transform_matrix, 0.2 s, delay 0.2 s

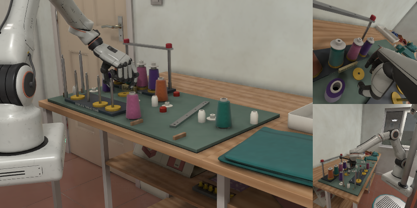R 403 527 54, 5 12 -99, 91 -40 -1, 39, tips 21 25 168, 21 108 169, 9 62 106, -14 57 94, -30 56 85. Base. Camera 281 -1173 466, 15 95 -28, 99 -17 -3
matrix: 0.401 0.915 0.047 0.403 0.907 -0.403 0.120 0.527 0.128 -0.006 -0.992 0.054; gripper: 0.039; thumb: 0.021 0.025 0.168; index: 0.021 0.108 0.169; middle: 0.009 0.062 0.106; ring: -0.014 0.057 0.094; little: -0.030 0.056 0.085
base: 0.000 0.000 0.000

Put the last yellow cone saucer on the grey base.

matrix: 0.400 0.915 0.046 0.411 0.909 -0.403 0.109 0.533 0.118 -0.002 -0.993 0.040; index: 0.022 0.108 0.170; middle: 0.009 0.062 0.105; ring: -0.014 0.057 0.093
